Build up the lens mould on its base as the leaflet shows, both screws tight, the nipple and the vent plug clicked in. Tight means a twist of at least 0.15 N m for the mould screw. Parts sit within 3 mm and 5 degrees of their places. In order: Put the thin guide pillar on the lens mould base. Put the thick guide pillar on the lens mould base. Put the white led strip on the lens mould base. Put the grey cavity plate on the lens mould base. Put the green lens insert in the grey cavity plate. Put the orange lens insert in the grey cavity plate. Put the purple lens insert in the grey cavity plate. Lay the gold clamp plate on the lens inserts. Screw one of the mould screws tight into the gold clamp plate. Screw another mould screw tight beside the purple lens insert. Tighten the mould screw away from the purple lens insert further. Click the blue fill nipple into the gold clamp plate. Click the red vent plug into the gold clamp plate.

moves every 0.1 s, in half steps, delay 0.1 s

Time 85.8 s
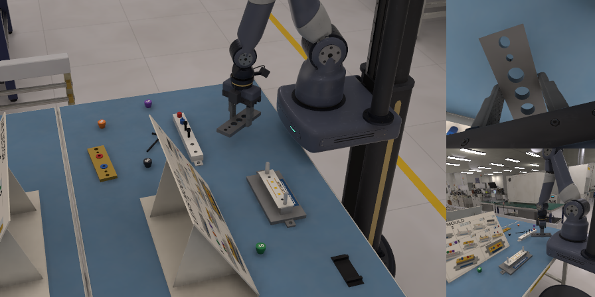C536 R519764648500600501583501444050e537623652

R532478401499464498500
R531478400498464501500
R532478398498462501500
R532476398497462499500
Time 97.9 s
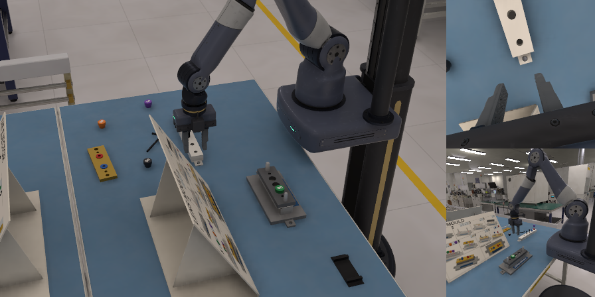C536 R480762616500600500595500530042e523636638

R410502560
R415504560
R415504560
R413502561
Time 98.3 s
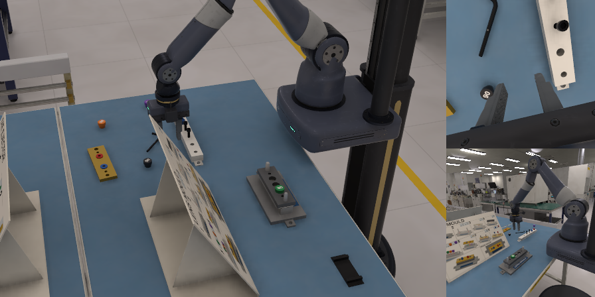C536 R461763630500600500595500530042e513642645

R413502561
R413502561
R415502560
R415502560
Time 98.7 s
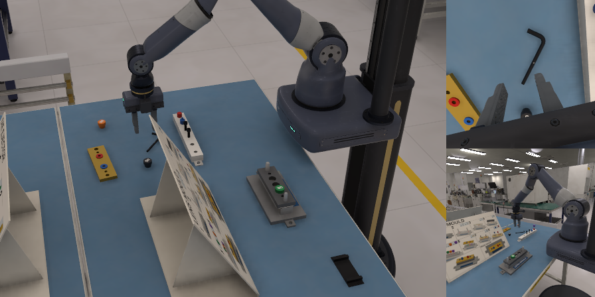C536 R442764643500600500595500530042e504651652

R415502560
R415504560
R415504557
R419508555500498500500
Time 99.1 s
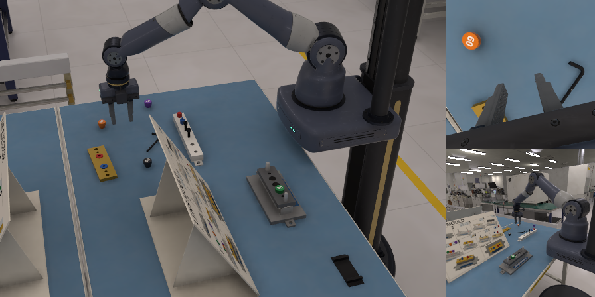C536 R423764656500600500595500530042e495666659

R428512551
R448516538
R468516521499500503500
R487510509
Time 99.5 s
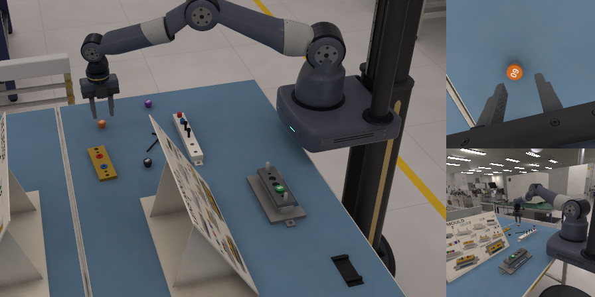C536 R409768665501600500595499531042e489683664

hold
R500496500
hold
hold
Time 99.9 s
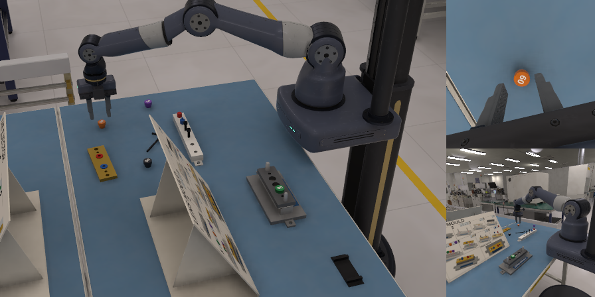C536 R408768666500600500595500531042e488683664

hold
hold
hold
R503498498
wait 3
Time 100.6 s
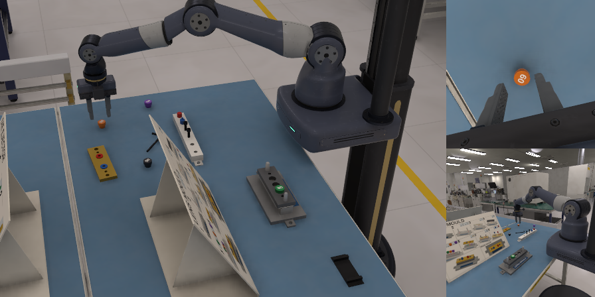C536 R408768666500600500595500531042e488683664

R504512500
R506524501
R506530501
R503526501
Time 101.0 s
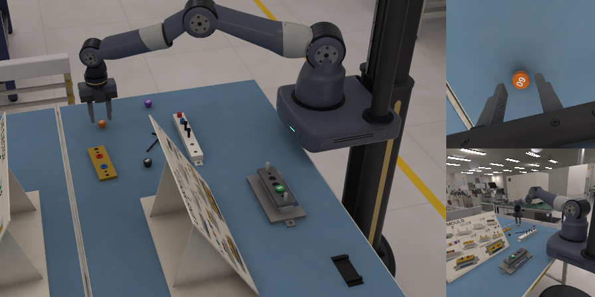C536 R409773666500600500595500531042e488685664

R502516499
hold
hold
R503498501500500500460
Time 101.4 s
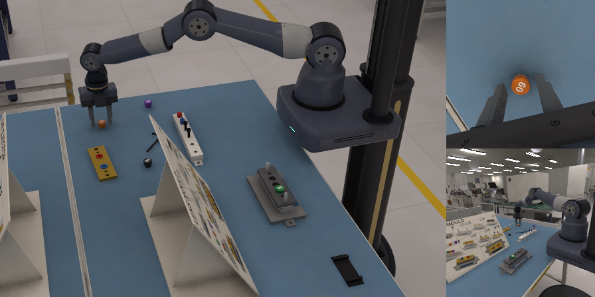C536 R409775666500600500595500531042e488686664

R503498501500500500460
R503498501500500500463
hold
hold
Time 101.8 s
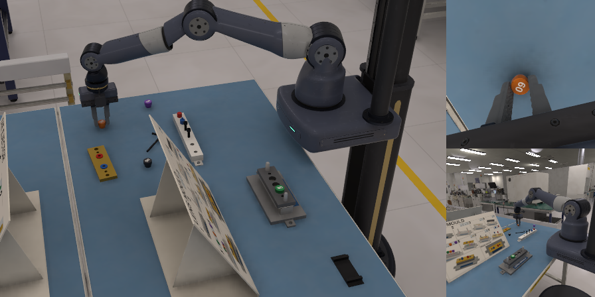C536 R409775666500600500595500531024e488686664

hold
R503496501
R511486495
R524476485
R549474469
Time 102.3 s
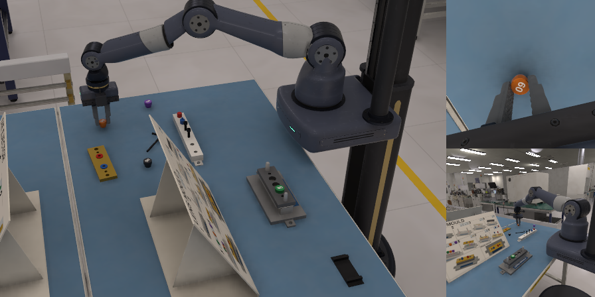C536 R411773664500600500595500531024e489681663

R573476455500502500500
R589480445
R592484443
R592486443
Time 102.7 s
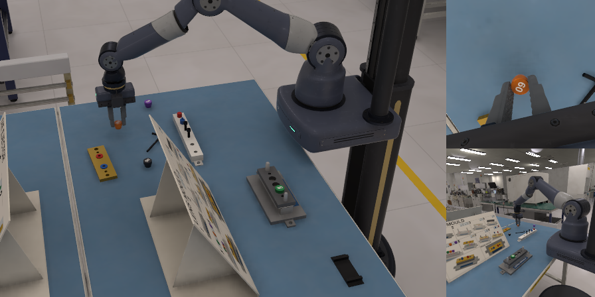C536 R428769653499600500595501530024e497661657

R592486443
R594488442
R594488442
R592488443
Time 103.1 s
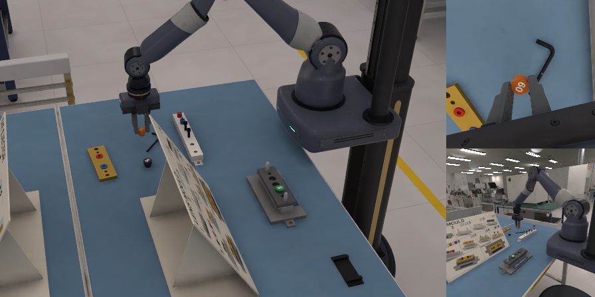C536 R448766640500600500595500530024e507648650

R592488443
R592488443
R592488443
R592488443
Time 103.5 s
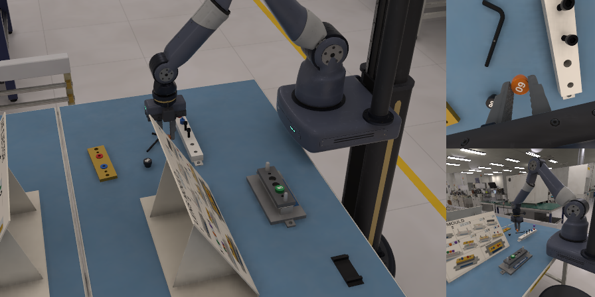C536 R468764627500600500595500530024e517639643

R592488443
R592488443
R590488444
R590488444
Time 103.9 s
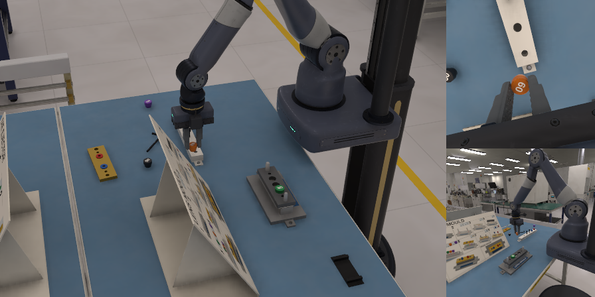C536 R487762614499600500595500530024e528633636

R592488443499502498500
R590488444
R592488443
R592488443
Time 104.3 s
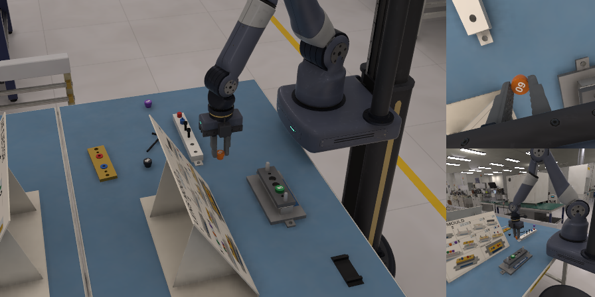C536 R507760601500600500596500529024e539629629

R592490443
R591490442
R589490443
R584492446
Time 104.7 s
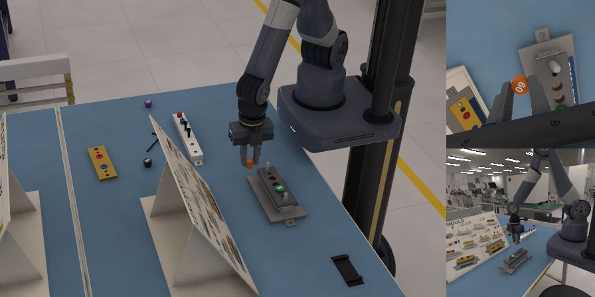C536 R527758588500600500596500529024e551626623

R576498451
R557508463
R535514477
R515510490
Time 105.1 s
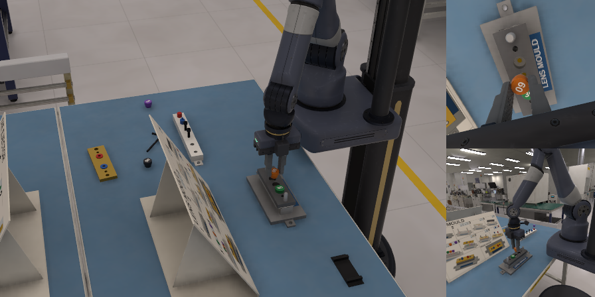C536 R540759580500600500596500529024e557627618

R503502498
hold
hold
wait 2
R499500503
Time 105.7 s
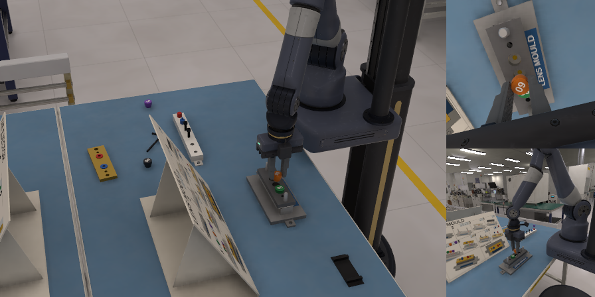C536 R540760579500600500596500529024e557628618

R498500504
hold
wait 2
R501510502
R501518502501500502500
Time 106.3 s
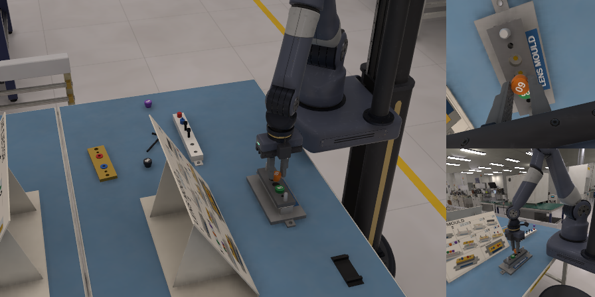C536 R540761580500600500596500529024e557628617

R501518502
R500514500
R499512503
R499510503
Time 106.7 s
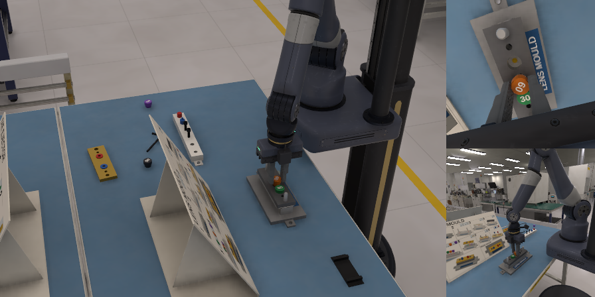C536 R540764579499600501596500529024e556630614

R499512503
R499512503
R501506502
hold
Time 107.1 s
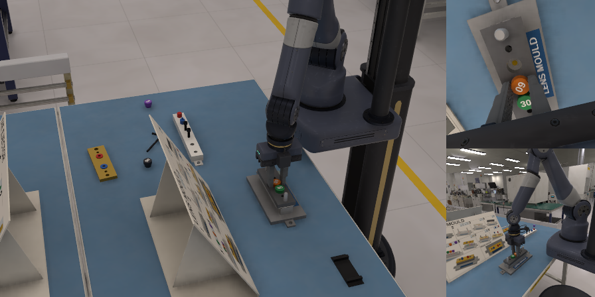C536 R540766579499600501596500529024e555632612

hold
R499500503500500500510
hold
hold
hold
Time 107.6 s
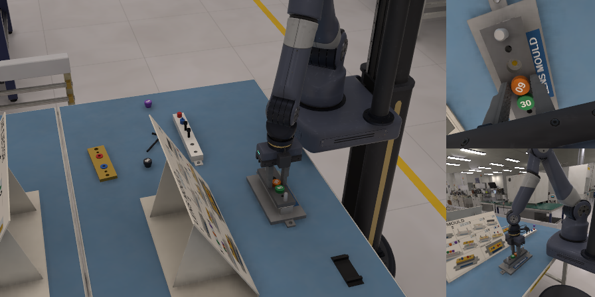C536 R540767579499600501596500529034e555632612

R501496502
R499482503
R494466509500500500508
R475458531
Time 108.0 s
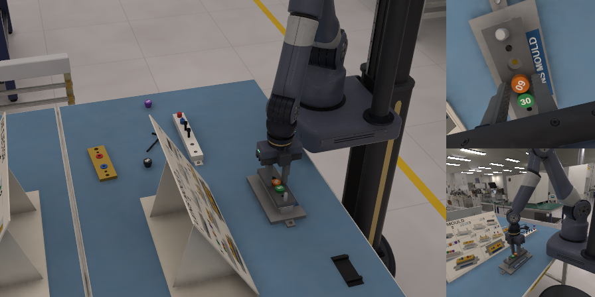C536 R539763580499600501596500529035e556630615

R453462556
R438478573
R432492582500502500500
R431502585
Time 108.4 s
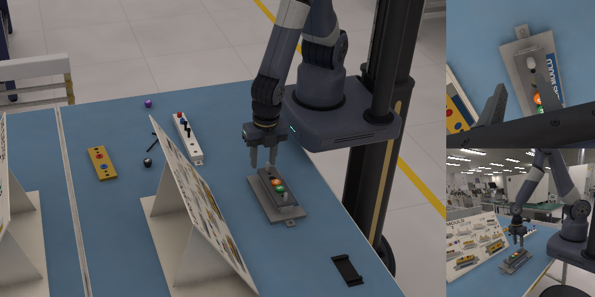C536 R527758594500600500596500528042e551625626

R431504585
R432506582
R428506584
R429506586
